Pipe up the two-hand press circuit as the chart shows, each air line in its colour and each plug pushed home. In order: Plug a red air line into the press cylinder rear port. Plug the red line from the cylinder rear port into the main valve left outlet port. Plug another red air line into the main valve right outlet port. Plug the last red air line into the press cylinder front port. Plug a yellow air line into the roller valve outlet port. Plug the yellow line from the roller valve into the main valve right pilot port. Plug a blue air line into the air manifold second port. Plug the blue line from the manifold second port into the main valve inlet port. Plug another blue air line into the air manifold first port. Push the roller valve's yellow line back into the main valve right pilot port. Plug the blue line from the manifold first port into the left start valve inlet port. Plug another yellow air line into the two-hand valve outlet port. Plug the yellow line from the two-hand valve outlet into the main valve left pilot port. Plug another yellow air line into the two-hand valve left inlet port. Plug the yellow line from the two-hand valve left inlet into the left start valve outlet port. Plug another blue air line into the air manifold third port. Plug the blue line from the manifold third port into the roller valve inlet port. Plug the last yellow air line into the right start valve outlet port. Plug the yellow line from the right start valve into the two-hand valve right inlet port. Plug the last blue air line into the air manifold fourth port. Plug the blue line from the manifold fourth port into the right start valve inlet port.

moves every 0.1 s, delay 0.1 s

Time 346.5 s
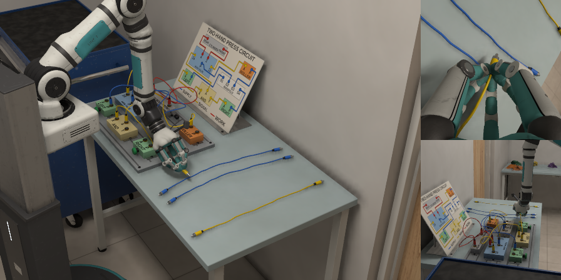C534 R476824693551571452419522446006t500489646i510496647m507508646r494510646l490496646e434678716

Rt500505497i492503495m495495496r504493496l507503496
Rt500501499i499501499m499499500r500498500l501501500
Ri499500500r500498500l501501500
Rt500501500r500497500
hold
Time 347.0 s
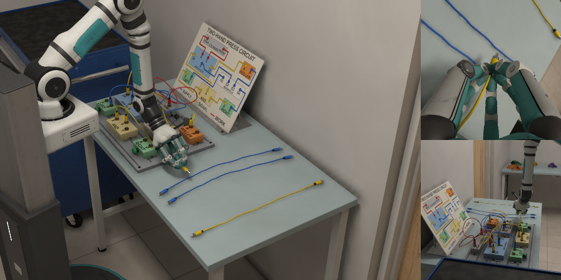C534 R476824693551571452419522446008t500488647i512496647m507510647r493511647l488496647e434678716

Rr501496499l503502499
R499489506502499498500i498501499r501496498
R497474516505498495500r502495498l504502498
R496461526509500492500
R495452532514504489500l504503497
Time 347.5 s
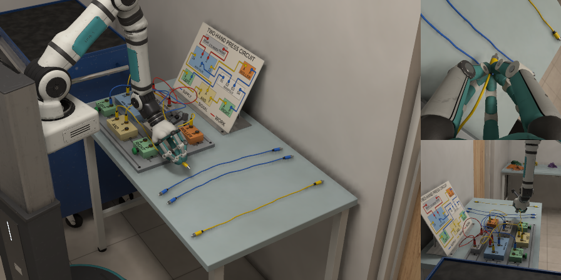C534 R476817699555571456421529446008t500488647i512496647m507509647r493510648l489496648e425670714

R494448535519507487500r502495497
R494448536522508487500l504504497
R492450538524508488500r501495497
R488453541525508489500r501494497l505504497
R483458544526507491500
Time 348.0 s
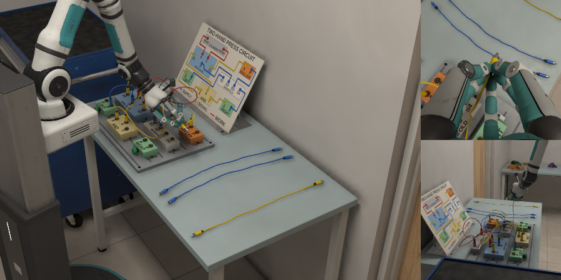C534 R472789720568570476426563475007t500488647i512496647m507509647r494510647l489496647e401650703

R478463546526506493500l505504497
R475467547527506496500
R474469548528507498500l505505497
R474469549529507500500
R474469549529508501500r502493496l506505496
